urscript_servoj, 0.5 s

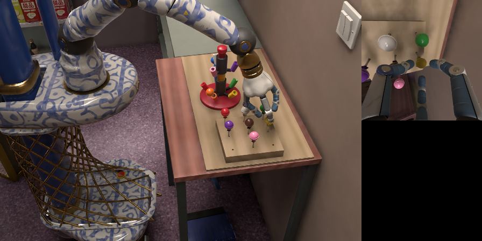R joints 41 44 32 87 -37 36 30, 641 -211 120, 35 -13 -93, 85 -38 37, 38, tips 0 -27 147, 24 14 147, -23 14 147. Torso joints 543. Base. Camera 390 -1074 916, -1 73 -69, 100 -2 -4
servoj([0.7141, 0.7657, 0.5518, 1.5175, -0.6447, 0.6302, 0.5200])
rq_move(187)
set_thumb([0.000, -0.027, 0.147])
set_index([0.024, 0.014, 0.147])
set_middle([-0.023, 0.014, 0.147])
set_torso([0.543])
set_base([0.000, 0.000, 0.0000])

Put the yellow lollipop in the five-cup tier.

servoj([0.6906, 0.8163, 0.5236, 1.4893, -0.6624, 0.6036, 0.5283])
rq_move(202)
set_thumb([0.000, -0.022, 0.147])
set_index([0.019, 0.011, 0.147])
set_middle([-0.019, 0.011, 0.147])
set_base([0.000, 0.000, 0.0001])
